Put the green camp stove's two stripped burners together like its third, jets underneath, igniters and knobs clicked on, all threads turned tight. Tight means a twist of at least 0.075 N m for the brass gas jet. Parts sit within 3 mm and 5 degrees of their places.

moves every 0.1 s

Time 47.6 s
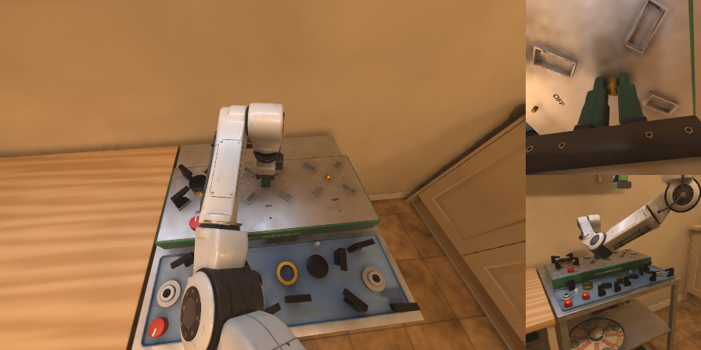C554 R503617328500600500517500599017e486577249 E510554

R500500500500559500500
R500500500501558500500
R500500500501557500500e494493500
R500500500500557500500
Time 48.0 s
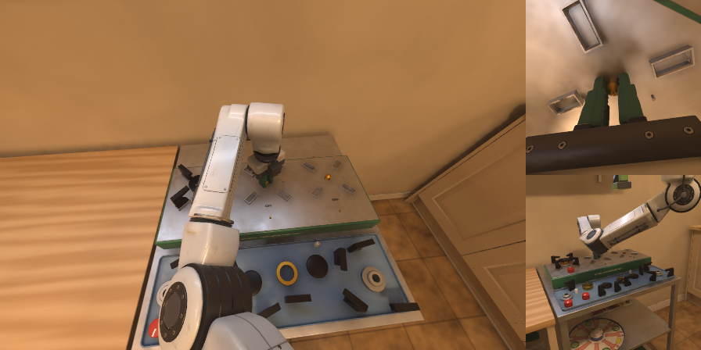C554 R503617328500600500585500552017e482572249 E510554

R500499500500558500500
R500499500500559500500
R500499500500559500500e494489501
R500499500500559500500
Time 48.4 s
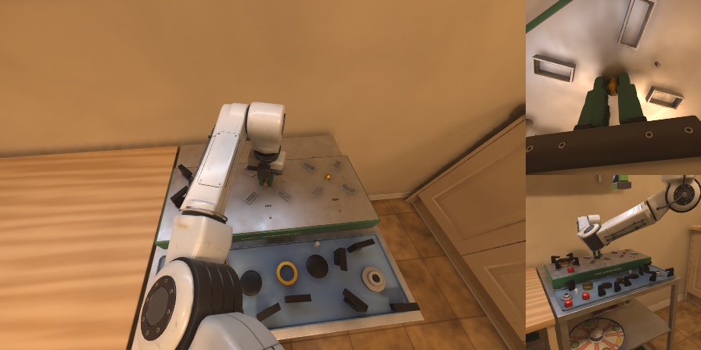C554 R503617328500600500595500470017e479567249 E510554

R500499500500559500500
R500499500500559500500
R500499500500559500500e496492500
R500499500500560499500
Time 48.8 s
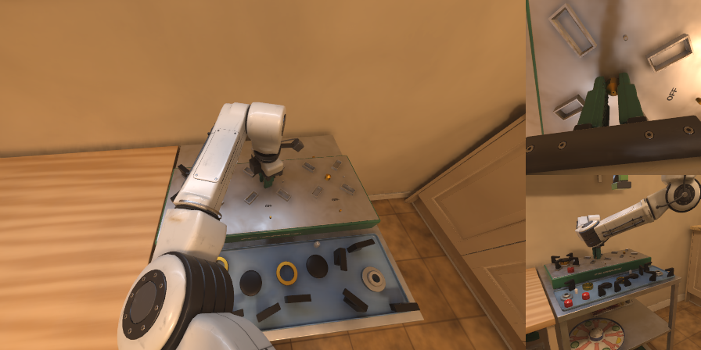C554 R503618328499600500539500408017e477563249 E510554

R500499500500560500500e499498500
R500499500500559500500e500501500
R500499500500559500500e501502500
R500499500500559500500e500500500
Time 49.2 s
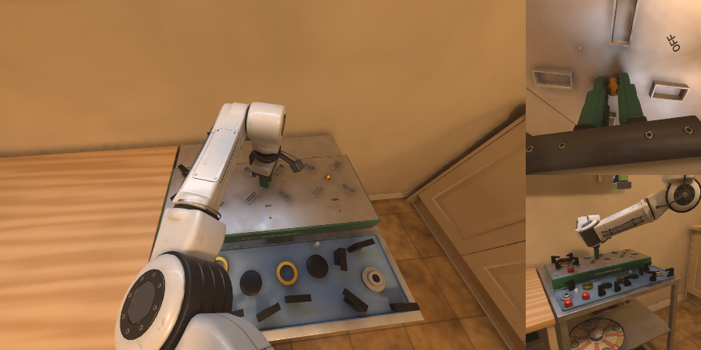C554 R503618328500600500454500411017e477562249 E510554

R500499500500559500500e500500500
R500499500500559500500e500500500
R500499500500560500500e500499500
R500499500500549500510
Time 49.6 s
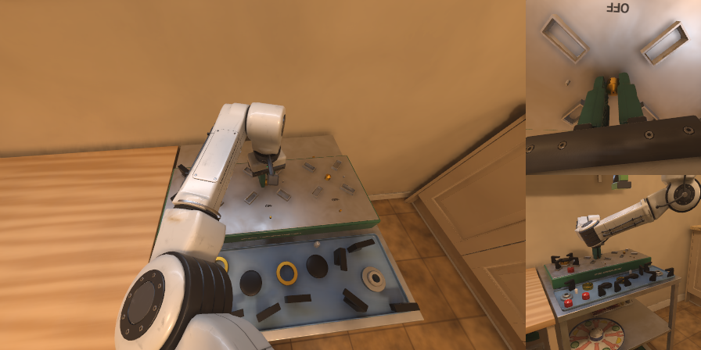C554 R503618328500600500403500476017e477562249 E510554

R500499500500526500509e500500500
hold
hold
hold
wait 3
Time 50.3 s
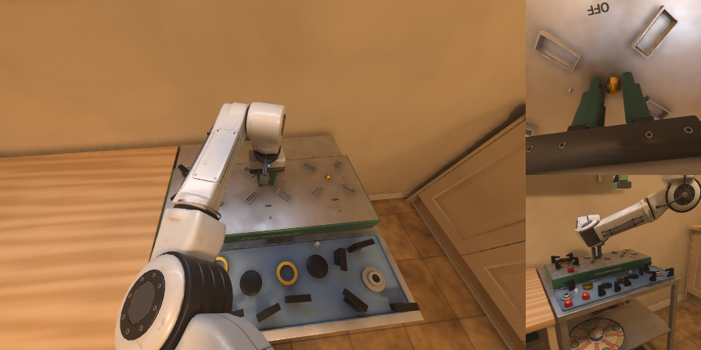C554 R503617328500600500401500489026e477562249 E510554

R500500500500476500500e507514499
R500500500500452500500
R501500500500442500500e509517499
R500499500500441500500
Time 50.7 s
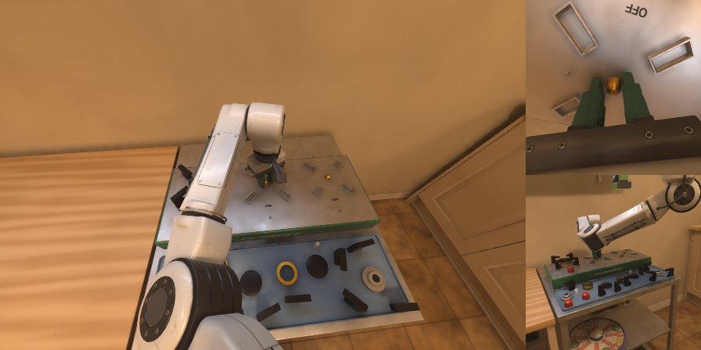C554 R503618328500600500415500448026e479568249 E510554

R500500499500441500500
R500500500500441500500e508512499
R500500500500443500500
R500500500500444500500
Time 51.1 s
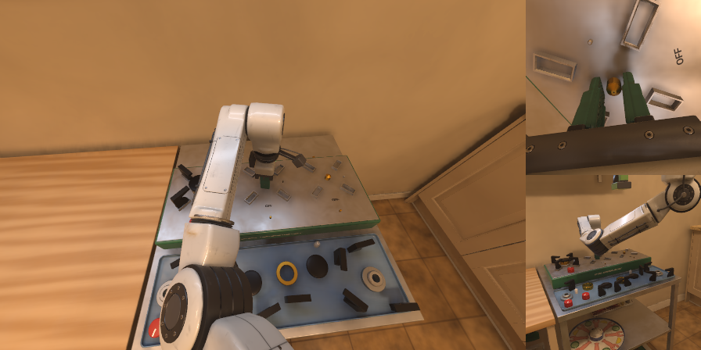C554 R503617328500600500484500401026e483573248 E510554

R500499499499443500500
R500500500499442500500
R500500500500441500500
R501499500500441501500e511513500
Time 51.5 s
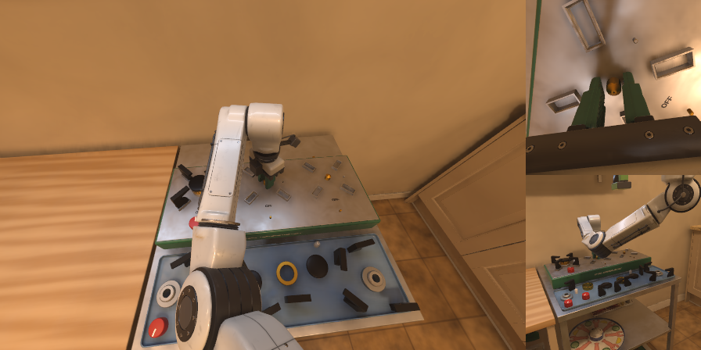C554 R503617328500600500571500430026e486576248 E510554

R501500500500443500500
R500500500500445500500
R499499499500446500500e505504500
R500500500500447500500e502501500
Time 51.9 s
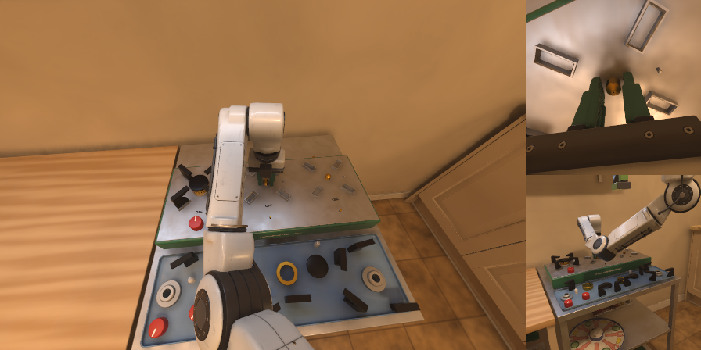C554 R503617328500600500600500504026e489580249 E510554

R500500500500447500500e501500501
R500500500499447500500e501501501
R500499500500446500500e499499500
R500499500500446500500
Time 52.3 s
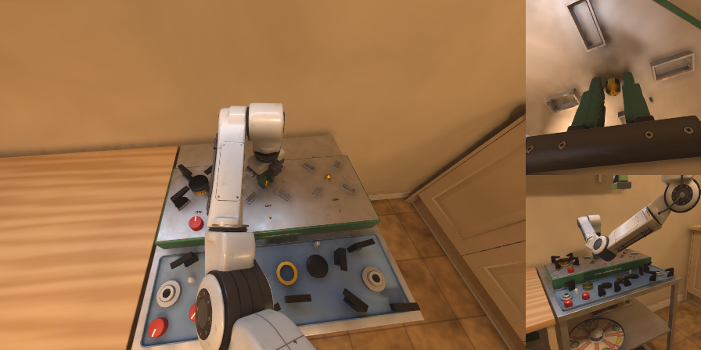C554 R503617328500600500575500566026e490580249 E510554

R500499499500447500500e500499500
R501500499500447500500e498499500
R500500500500449500474e498499500
R500500500500466500500
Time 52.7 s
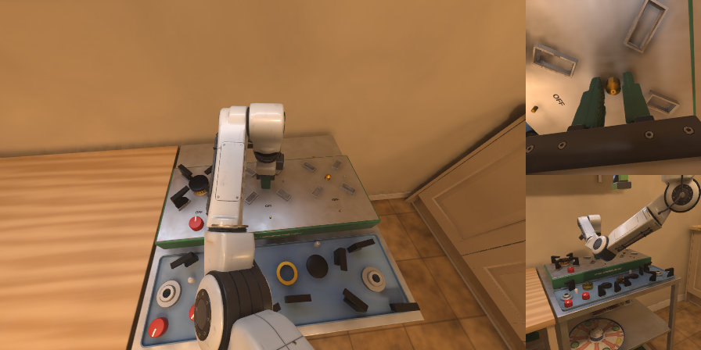C554 R503617328500600500498500600026e489580249 E510554

R500499500500486500500
hold
hold
hold
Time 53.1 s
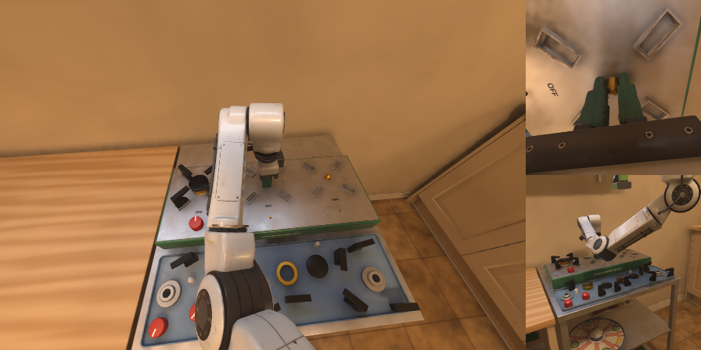C554 R503617328500600500485500599017e490581249 E510554

R500500500500503500500
R500500500500522500500e492491500
R500500500500544500500
R500500500500556500500
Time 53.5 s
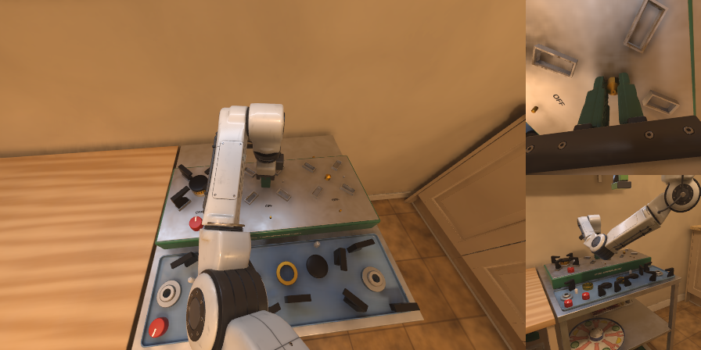C554 R503618328500600500517500599017e487578249 E510554

R500500500500559500500
R500500500500559500500
R500500500500559500500e492490501
R500500500500559500500
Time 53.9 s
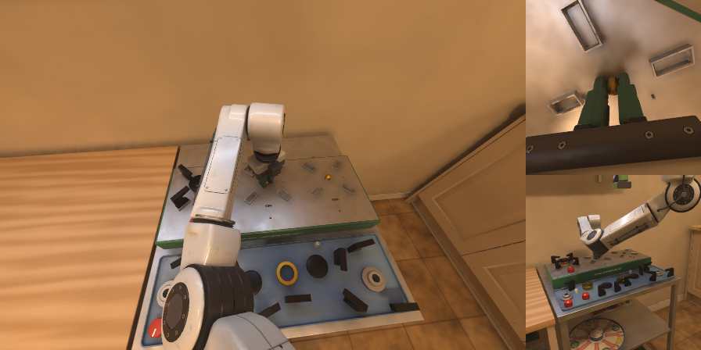C554 R503618328500600500580500560017e482572249 E510554

R500499500500560500500
R500499500500560500500
R500499500500559500500
R500499500500559500500e495490501
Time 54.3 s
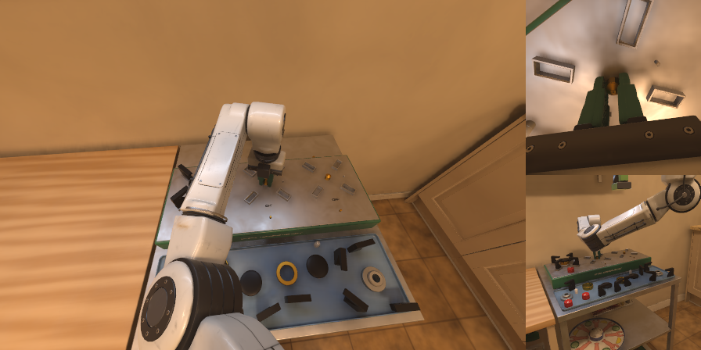C554 R503617328499600500594500467017e479566249 E510554

R500499500500559500500
R500499500500559500500
R500499500500559500500
R500499500500559500500e498495501
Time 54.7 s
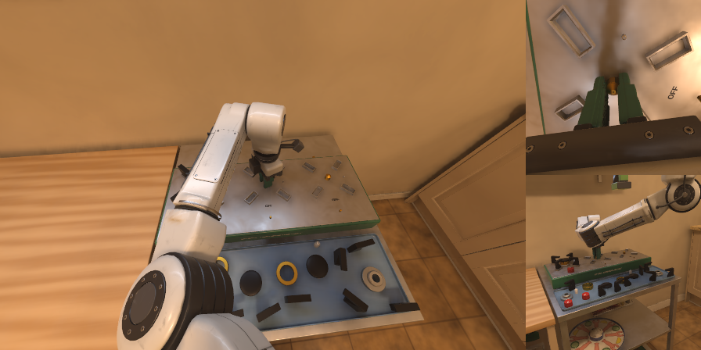C554 R503617328500600500536500407017e476562249 E510554

R501499500500559500500e501500501
R501499500500559500500e501501500
R501499500500560500500e500500501
R500499500500560500500e500500501
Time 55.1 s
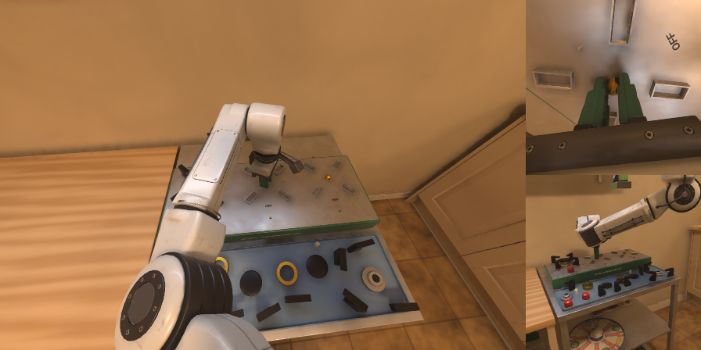C554 R503618328500600500452500412017e477562249 E510554

R500499500500559500500e500499501
R500499500500559500500e501500501
R500499500500557500510e501500501
R501499500500538500500
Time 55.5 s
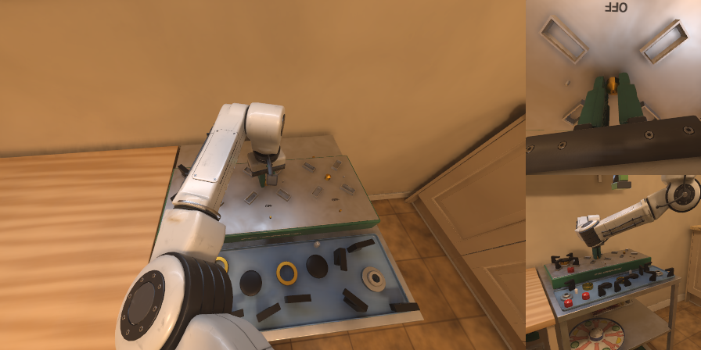C554 R503618328500600500402500478017e477562249 E510554

R500499500500515500500
hold
R500499500
hold
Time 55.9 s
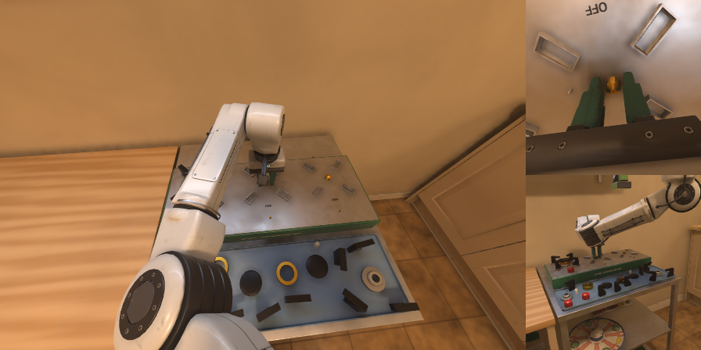C554 R503618328500600500400500491027e477562249 E510554

hold
hold
R500500500500476500500e507516498
R500500500500452500500
R501501499500442500500e509518498
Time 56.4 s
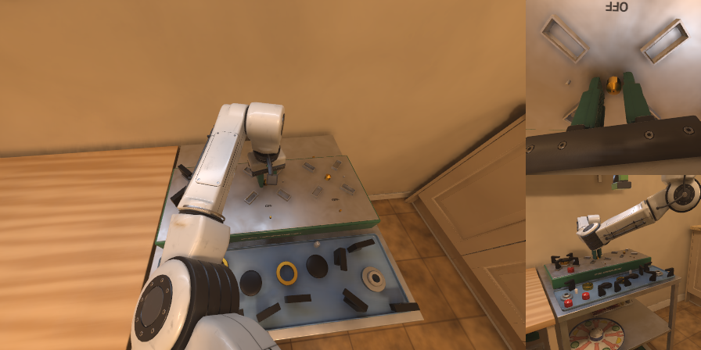C554 R503618328501600500409501459027e479566249 E510554

R499499499500441501500
R500500500500440500500
R500499500500441500500e509513500
R501500500499442500500e507510500
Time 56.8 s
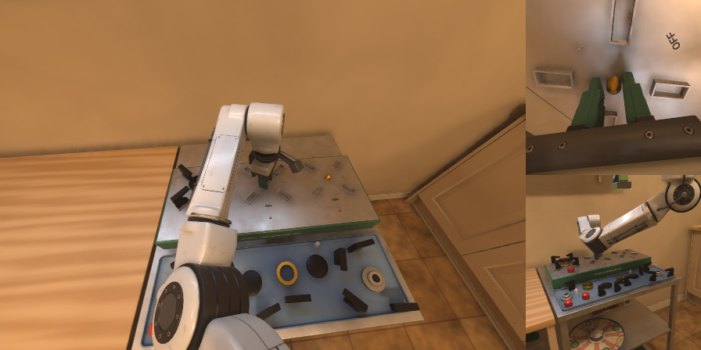C554 R503617328500600501472501404027e482572248 E510554

R501500500499443500500
R499500500500443500500
R500499500500442500500e510512499
R500500499500441500500
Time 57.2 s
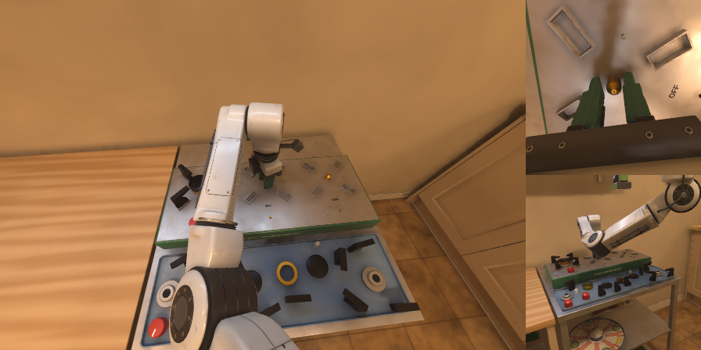C554 R503617328500600500544500410027e485575248 E510554

R501500499499441500500
R500500500499441500500e512512501
R500500500500441501500
R500500500500443501500e507507500
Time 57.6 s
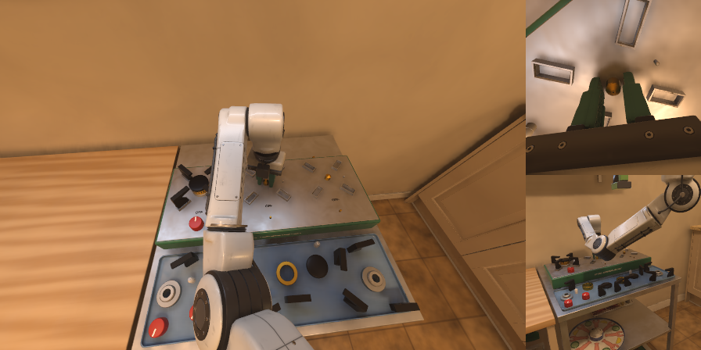C554 R503618328500600500599500486027e490581249 E510554

R500499500500445500500e501501500
R500499500500446500500e498498500
R500500500500446500500e499499500
R500500500500446500500e499499500
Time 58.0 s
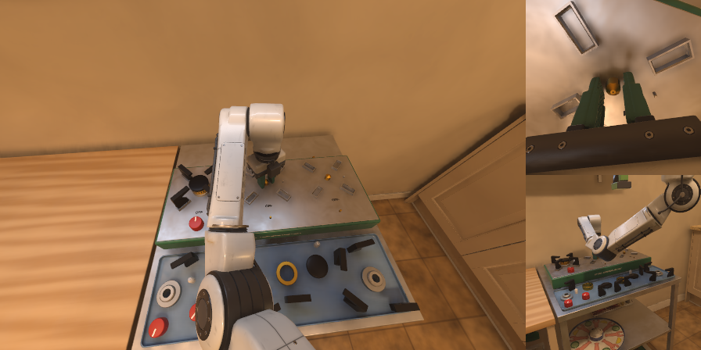C554 R503617328500600500579500561027e490581249 E510554

R500500500500446500500
R500499500500446500500e500500500
R501499499500446500500e498498500
R500499499500451500473
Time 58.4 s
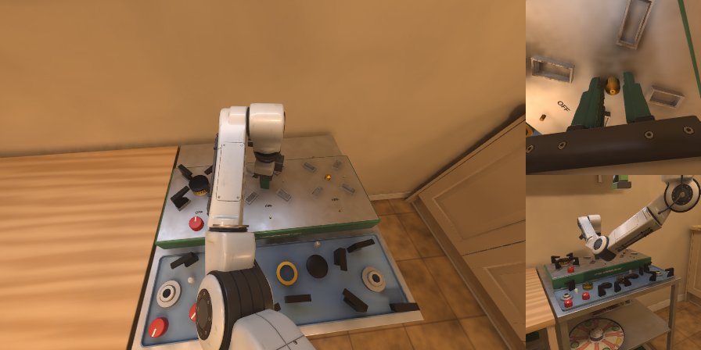C554 R503617328500600500522500598027e490581249 E510554

R500500500500470500500
Re499499500
hold
hold
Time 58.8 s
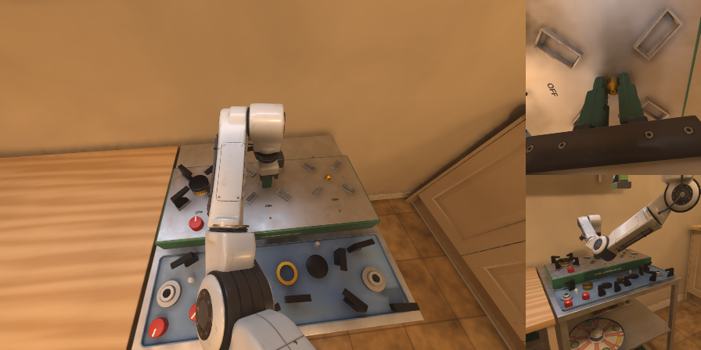C554 R503618328500600500485500599017e490581249 E510554

hold
R500499500500506499500
R500499500500527499500
R500499500500548500500
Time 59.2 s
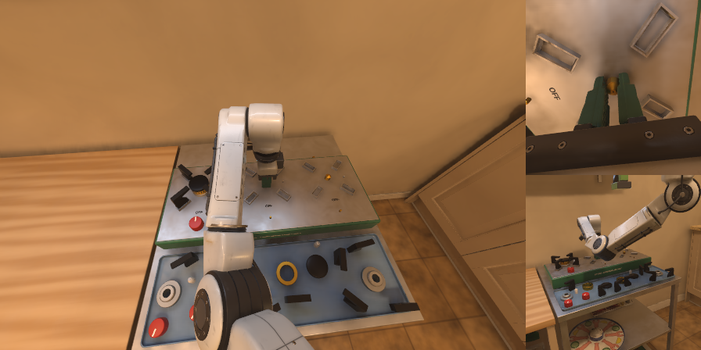C554 R503618328500600500502500600017e489580249 E510554

R500499500501557500500
R500499500501559500500
R500499500500560500500
R500499500500560500500
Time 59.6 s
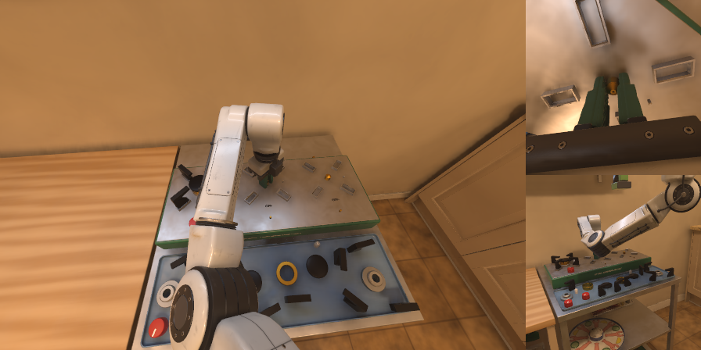C554 R503618328500600499577500564017e483574249 E510554

R500499500501560500500
R500499500500560500500
R500499501500560500500e494489501
R500499501500560500500
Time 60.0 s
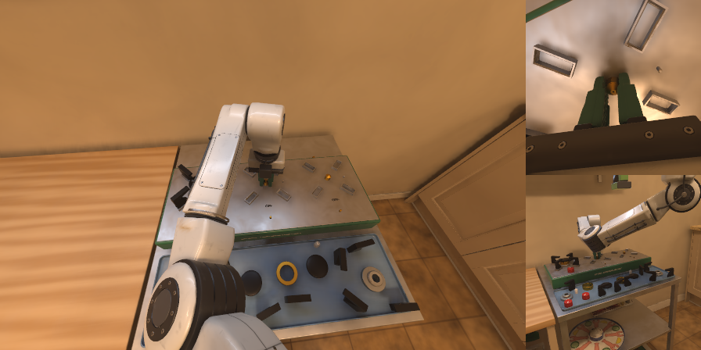C554 R503618328500600499600500493017e480568249 E510554

R500499501501560500500
R500499500501560500500
R500499500500560500500
R501499500500560500500e496492501
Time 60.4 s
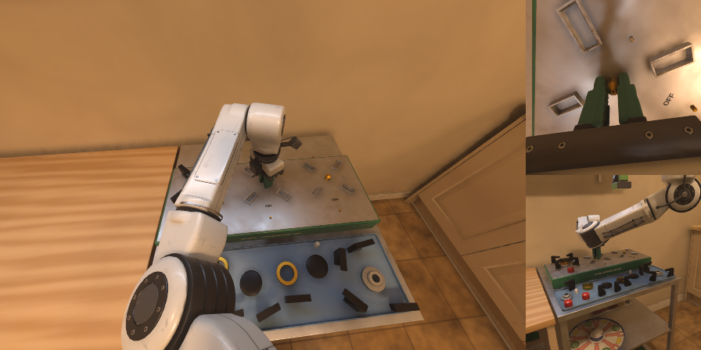C554 R503618328500600500549500413017e477563249 E510554

R501499500500560500500e499498500
R501499500500560500500e500500500
R501499500500560500500e500500500
R501499500500560500500e500500500
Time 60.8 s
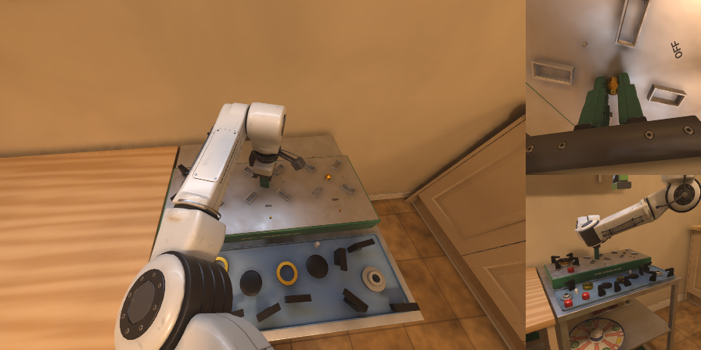C554 R503618328499600500464500407017e477562249 E510554

R501499500500560499500e500500500
R500499500500555500500e500500500
R500499501500534500500
hold
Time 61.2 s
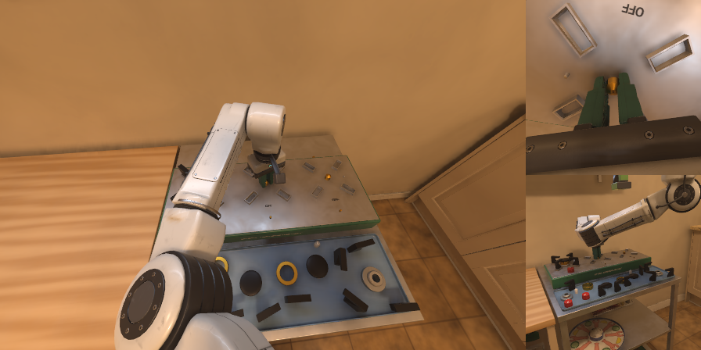C554 R503618328500600500412500453016e477562249 E510554

hold
R500499500501501500510
hold
hold
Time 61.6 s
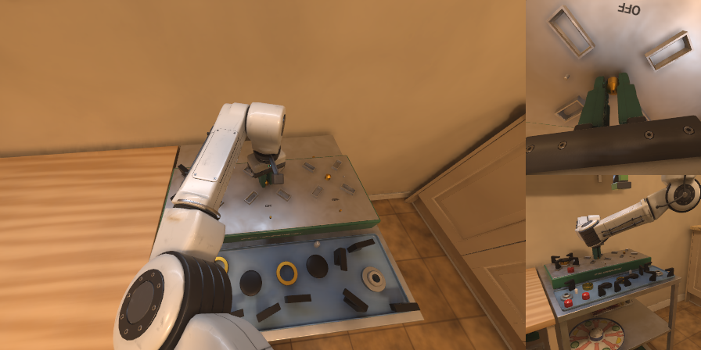C554 R503618328500600500411500455016e476562249 E510554

hold
hold
hold
hold
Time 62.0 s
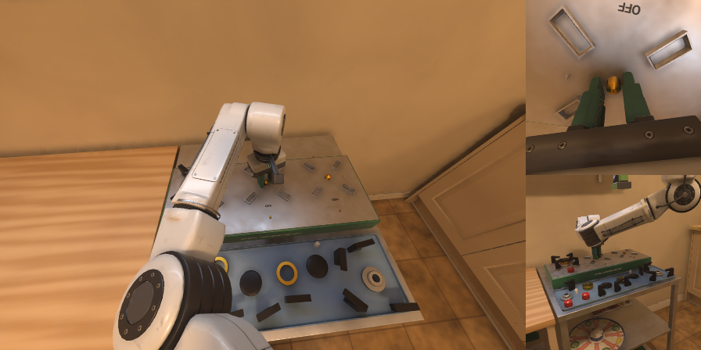C554 R503617328500600500411500455026e476562249 E510554

R499492499
R498481497e498499498
R489475485500496500500e495510487
R477479468500491500503e487516470
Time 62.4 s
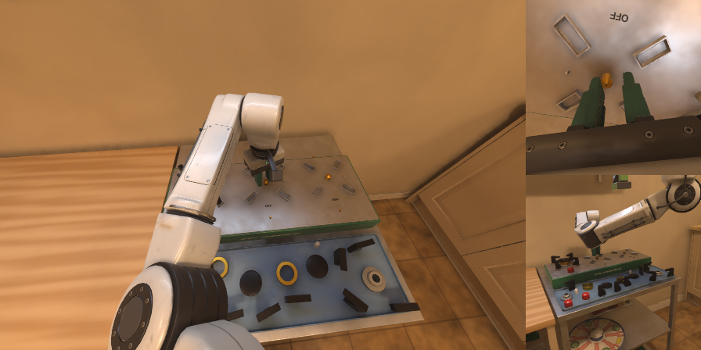C554 R500610323500600501413500451026e475563247 E510554

R466484455500486500500e479514456
R462489449500483500500e478512450
R460494446500481499500e480512446
R460497445499479499500e485513445
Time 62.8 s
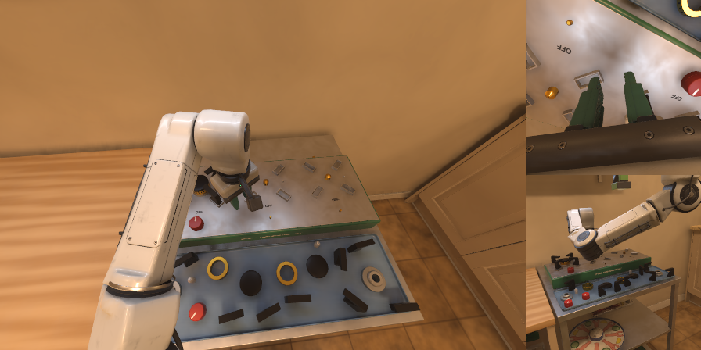C554 R483606302500600502428501431029e467569226 E510554

R460501445499478500500e490513445
R460505446499477500500e495513445
R460510446499477500500e499514445
R461515447499479500500e504515446
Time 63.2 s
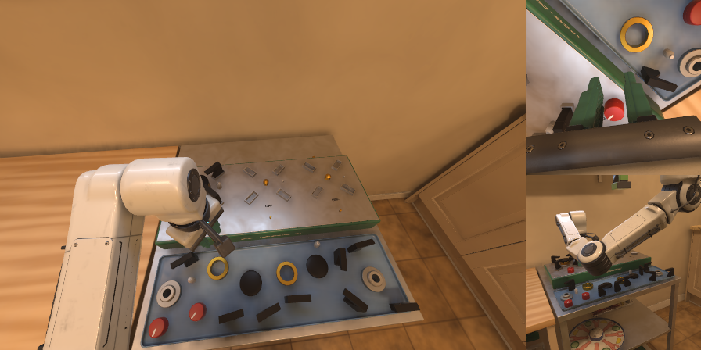C554 R467609279500600501454501411029e464575203 E510554

R464522450499481500500e510517450
R467531456500483500500
R476535468500488500500
R487532482499494500500
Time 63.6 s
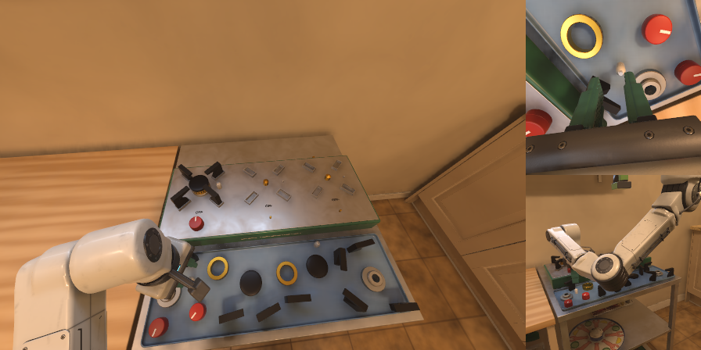C554 R455622263500600501474501403029e470582184 E510554

R495522493
hold
hold
hold
R500497500
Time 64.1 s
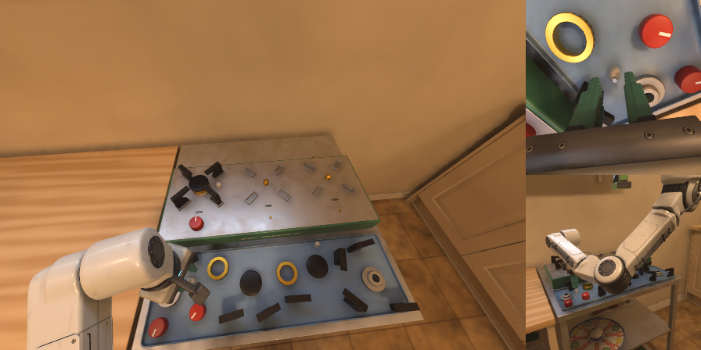C554 R454626262500600500474500403029e471584182 E510554

R500486500
R500473500e493492503
R500466500
R500468500
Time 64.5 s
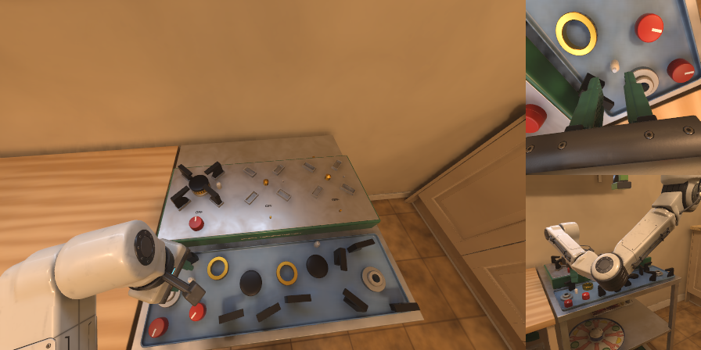C554 R454616262500600500474500403029e469580183 E510554

R500480500
R501493500
hold
R500500500
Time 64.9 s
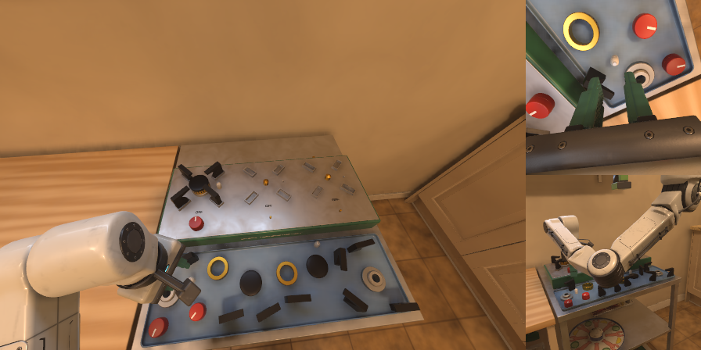C554 R454611262500600500474500403029e467578184 E510554

hold
hold
R500500500
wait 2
R500514500500495500500
R500528499500490500500
R500535499500488500500
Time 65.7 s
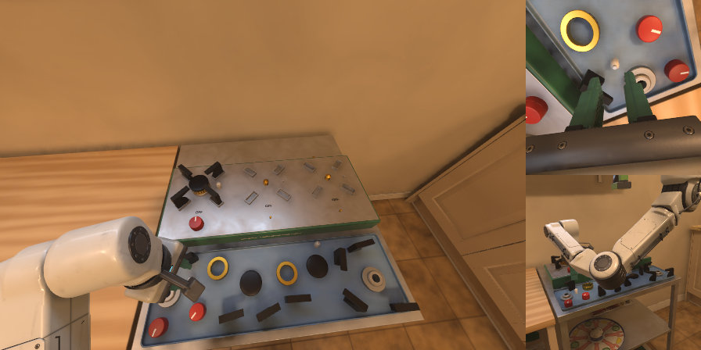C554 R454617262500600500481500402029e469581183 E510554

R500532499500489501500e508509494
R500520499500493501500e502502495
hold
hold
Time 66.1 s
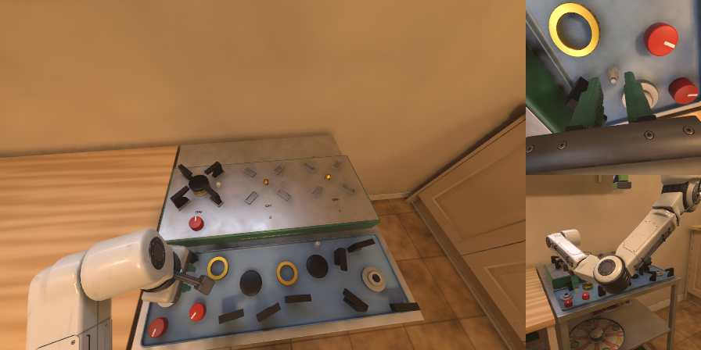C554 R454626261499600500492500400029e471583182 E510554

hold
hold
R500510500
R500519500
R501519500
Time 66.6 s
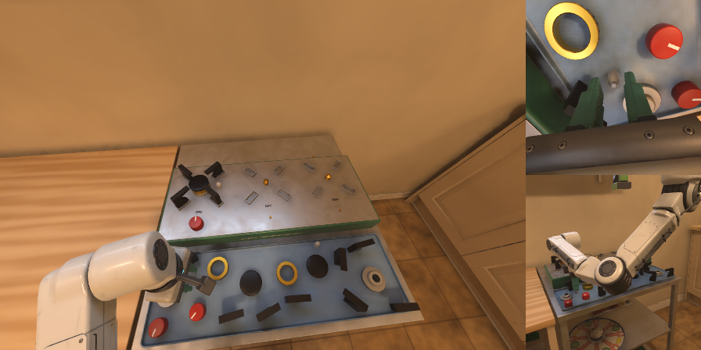C554 R454630262499600500492500400029e472584181 E510554

R500513500
R500507500
hold
R500500500
R500500500500500500471
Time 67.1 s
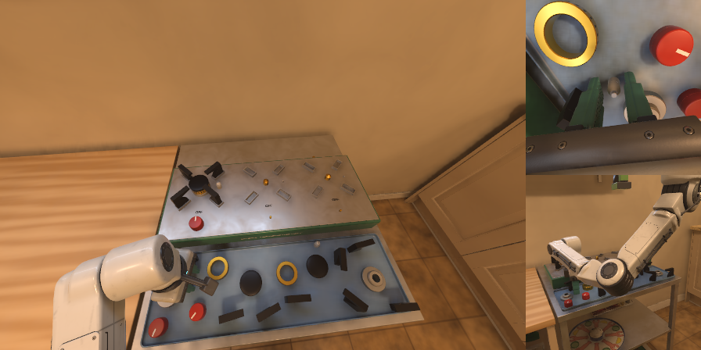C554 R454634262499600500492500400029e473586181 E510554

hold
hold
hold
hold
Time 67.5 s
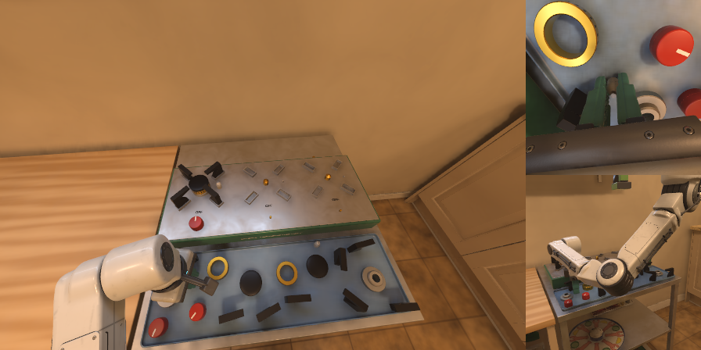C554 R454634262499600500492500400014e473586181 E510554

hold
hold
hold
R500484500
R502469502
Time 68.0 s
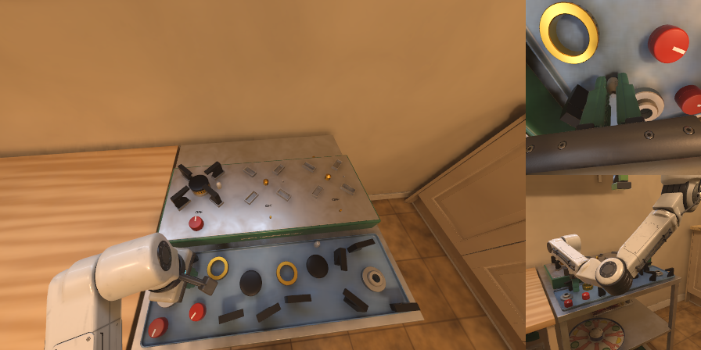C554 R454629262499600500492500400014e472585181 E510554

R512461513500500499500
R524462525e490490527
R534467535500500499500e492493538
R539475541e495494545
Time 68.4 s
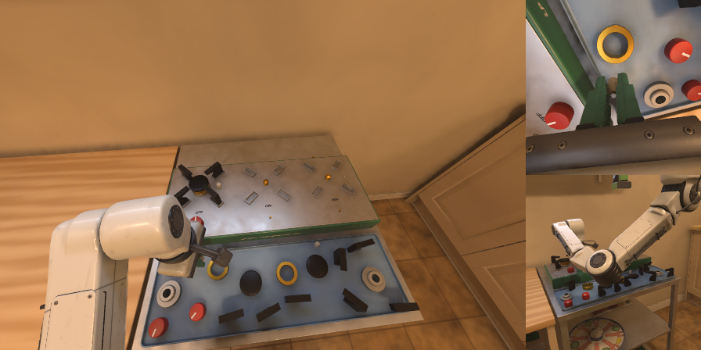C554 R465615273500600500492500400014e468580191 E510554

R542482544e498495549
R542486545e501494551
R543489546e504494552
R543491546e508493553
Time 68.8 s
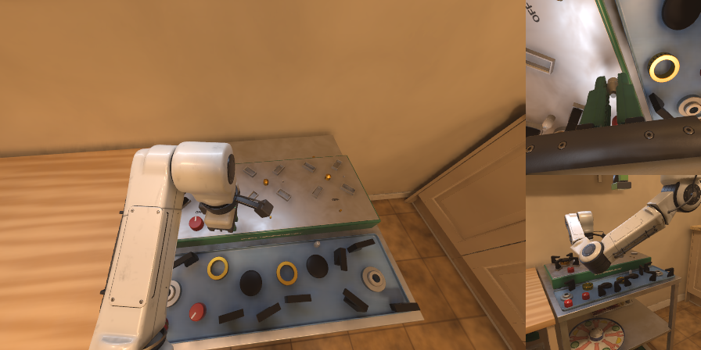C554 R483609293500600500492500400014e468577213 E510554

R543493546e512492552
R543494546e516491552
R544496547e519491551
R544499547e522490549
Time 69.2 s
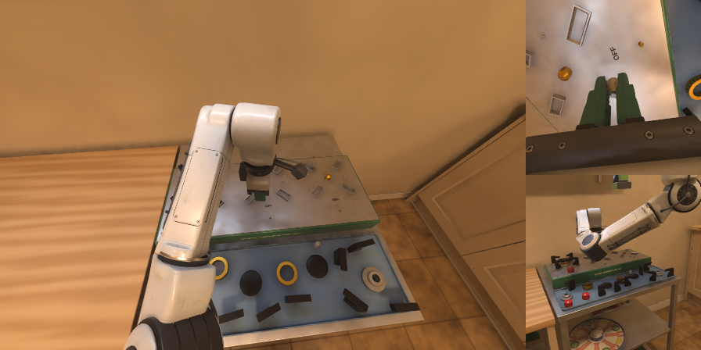C554 R499607310500600500492500400014e474574235 E510554

R542503545e525490546
R539506542e527491541
R529512531e522497528
R517515518
